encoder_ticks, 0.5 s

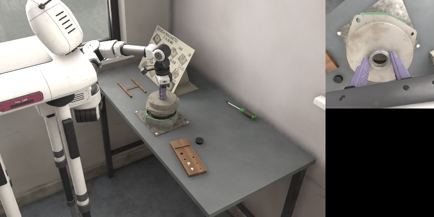R joints -66 104 72 121 69 98 140, 623 15 142, 1 0 -100, 33 94 0, 42. Torso joints 578. Base. Camera -118 -1211 1065, 42 70 -57, 85 -52 0
1299,3228,2867,3429,2833,3157,3641,42,578,0,0,2048

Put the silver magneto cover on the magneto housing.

1287,3207,2895,3456,2859,3139,3641,32,578,0,0,2048
